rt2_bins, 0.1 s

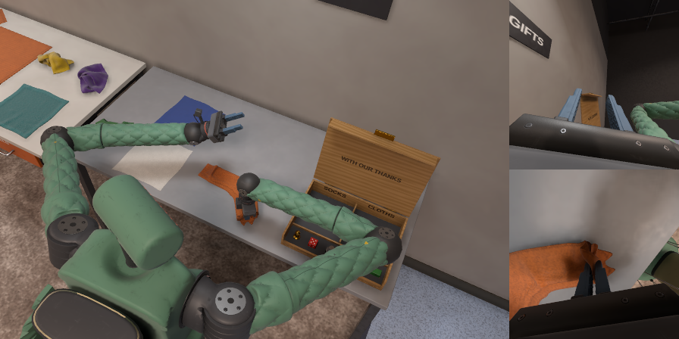R 584 -66 816, 1 2 -100, -83 -56 -2, 6. L 742 46 1152, 22 -83 50, -94 -33 -13, 45. Base. Camera -274 -430 2258, 59 23 -78, 41 -91 4

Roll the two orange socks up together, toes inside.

0 128 128 128 128 128 128 244 136 131 124 118 163 122 150 128 128 128
